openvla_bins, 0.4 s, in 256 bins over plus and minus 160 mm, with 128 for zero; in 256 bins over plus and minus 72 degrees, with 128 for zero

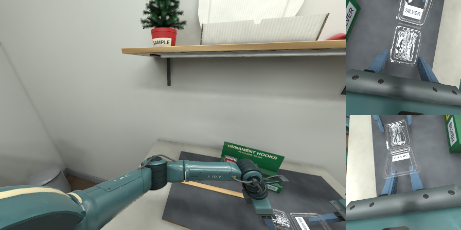R 480 373 379, -67 58 46, 27 -39 88, 28. L 339 358 417, 48 85 23, -28 39 -88, 67. Base. Camera 548, 0 -91 -41

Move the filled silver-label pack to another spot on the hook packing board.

104 98 122 128 129 129 66 128 140 133 128 128 128 149 128 128 128
